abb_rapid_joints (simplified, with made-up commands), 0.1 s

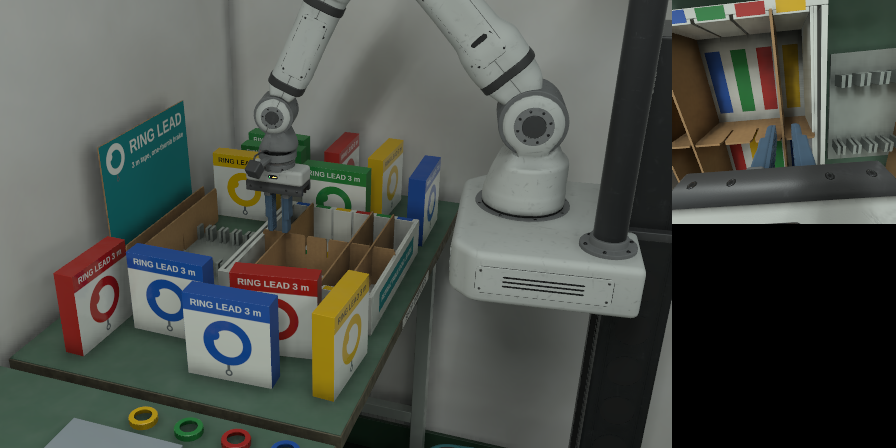R joints -4 35 121 0 24 -79, 504 32 106, 0 0 -100, 99 -12 0, 18. Torso joints 579. Base. Camera 98 1380 772, 19 -88 -43, -98 -22 1
MoveAbsJ [-4.2,34.7,121.1,-0.2,24.2,-78.9], v10, fine, tool0;
g_MoveTo 17.9;
Set_torso [579.0];
Set_base [0.0,0.0,0.0];

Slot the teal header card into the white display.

MoveAbsJ [-3.4,32.2,116.2,-0.5,30.7,-79.4], v300, fine, tool0;
g_MoveTo 29.9;
Set_base [0.2,0.0,0.0];
